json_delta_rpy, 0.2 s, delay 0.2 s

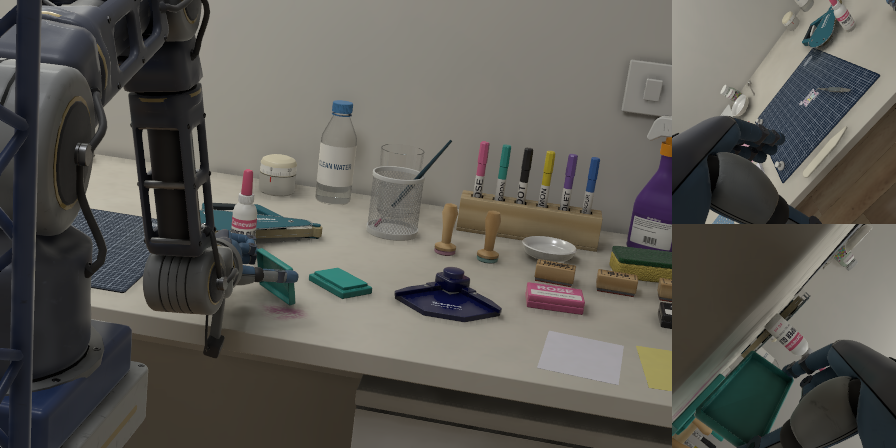R 824 -200 52, 72 -67 -16, 68 73 2, 51, tips 13 -4 105, 13 81 106, 5 38 53, -9 36 47. L 590 162 233, 0 0 -100, -100 0 0, 81, tips 13 10 103, 18 -89 104, 3 -89 105, -11 -90 102. Camera -486 -483 531, 94 15 -30, 19 -98 10

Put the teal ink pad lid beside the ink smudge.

{"right": {"rotation": {"roll": -0.2, "pitch": -0.1, "yaw": 0.1}, "grip": 0.44}}
